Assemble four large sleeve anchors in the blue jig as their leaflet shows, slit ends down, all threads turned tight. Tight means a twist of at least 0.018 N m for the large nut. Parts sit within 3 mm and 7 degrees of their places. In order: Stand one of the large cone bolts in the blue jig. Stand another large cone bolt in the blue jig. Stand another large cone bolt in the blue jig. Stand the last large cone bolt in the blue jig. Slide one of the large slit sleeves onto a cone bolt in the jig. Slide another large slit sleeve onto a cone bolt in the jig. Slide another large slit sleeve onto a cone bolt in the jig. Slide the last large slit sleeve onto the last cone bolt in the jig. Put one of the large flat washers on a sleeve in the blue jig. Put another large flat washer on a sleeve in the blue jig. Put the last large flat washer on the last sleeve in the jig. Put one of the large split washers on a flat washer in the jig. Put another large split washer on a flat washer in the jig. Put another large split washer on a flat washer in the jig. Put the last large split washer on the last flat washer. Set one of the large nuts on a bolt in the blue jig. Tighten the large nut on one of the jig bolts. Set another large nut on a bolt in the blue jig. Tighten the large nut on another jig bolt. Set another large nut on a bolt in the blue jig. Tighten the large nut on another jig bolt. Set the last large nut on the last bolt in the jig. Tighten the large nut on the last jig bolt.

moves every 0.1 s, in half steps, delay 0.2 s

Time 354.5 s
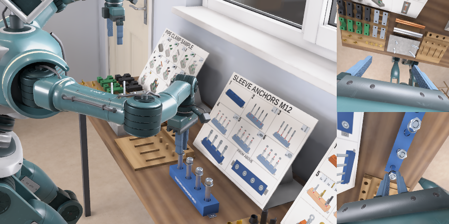C525 R520676553500600500449500414018e494614482 L457621664500600500541500409110e395592696

R500510500500508500500
R500512500500548500500
R500512500500590500500e500498498
R500512498500610500500
R500512498500616500500
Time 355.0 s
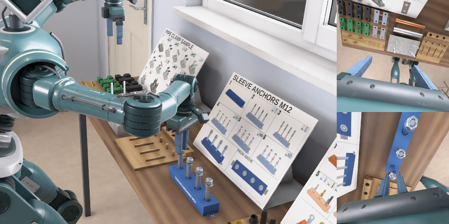C525 R520676553500600500432500427018e494614482 L457621664501600500541500409110e395592696

R500512498500618500500
R500512498498618500500
R500512498498618500500
R500512498498618500500e500504500
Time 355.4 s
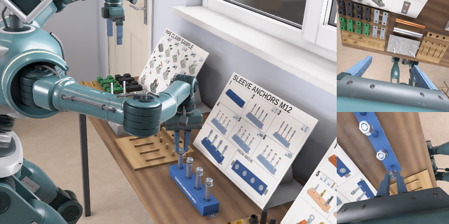C525 R520676553500600500400500500018e494614482 L457621664501600500541500409110e395592696

R500512498500620500500
R500512498500618500500
R500512498498618500500e500504500
R500514500498618500500e503500504
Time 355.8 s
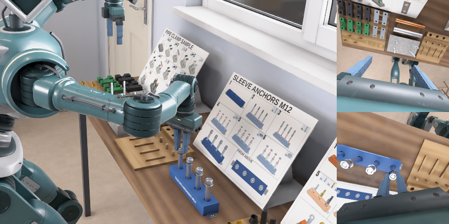C525 R520676553501600500433500574018e494615481 L457621664501600500541500409110e394591696

R500514500498620500500e500502500
R500514498500620502500e500504500
R500514498500620502500
R500514498498618500500
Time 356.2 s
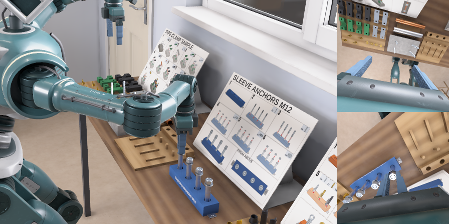C525 R520676553501600500511500599018e494614482 L457620664501600500541500409110e395591696

R500514498498618500500
R500514498500618500500
R500514498500618500500
R500514498500610502500e500502500
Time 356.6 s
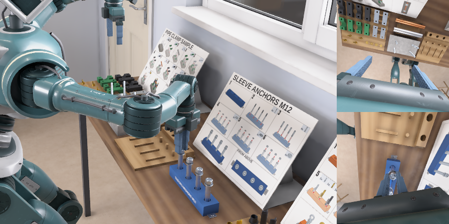C525 R520676553501600500581499559018e494615482 L457621664501600500541500409110e395592696

R500514498498572502500
hold
hold
R500514498500502500500
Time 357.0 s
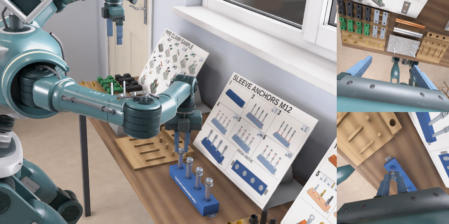C525 R520676553500600500600500500018e494615482 L457621664501600500541500409110e395592696

hold
hold
R500514498500500502522
hold
